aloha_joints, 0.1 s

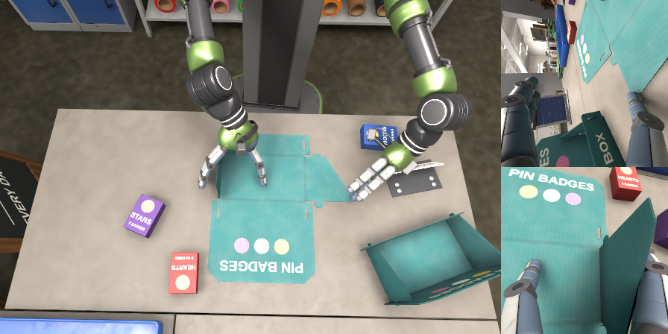R joints -17 -8 85 38 -47 58, 518 -72 832, 67 -4 -74, 18 -96 22, 126, tips 0 -75 146, 12 74 146, -12 74 147. L joints 19 -4 85 28 -68 -70, 534 206 882, 68 -64 -35, -25 25 -94, 126, tips 0 74 146, 12 -74 147, -12 -74 147. Torso joints 757. Base. Camera 787 -7 1596, -37 -3 -93, -11 99 1
[0.334, -0.078, 1.477, 0.485, -1.186, -1.229, 1.00, 0.000, 0.074, 0.146, 0.012, -0.074, 0.147, -0.012, -0.074, 0.147, -0.289, -0.131, 1.490, 0.660, -0.822, 1.016, 1.00, 0.000, -0.075, 0.146, 0.012, 0.074, 0.146, -0.012, 0.074, 0.147, 0.757, 0.000, 0.000, 0.000]

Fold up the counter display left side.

[0.335, -0.080, 1.502, 0.481, -1.216, -1.212, 1.00, 0.000, 0.075, 0.145, 0.012, -0.074, 0.147, -0.012, -0.074, 0.147, -0.302, -0.126, 1.472, 0.626, -0.810, 1.035, 1.00, 0.000, -0.077, 0.145, 0.012, 0.074, 0.147, -0.012, 0.074, 0.147, 0.757, 0.000, 0.000, 0.000]
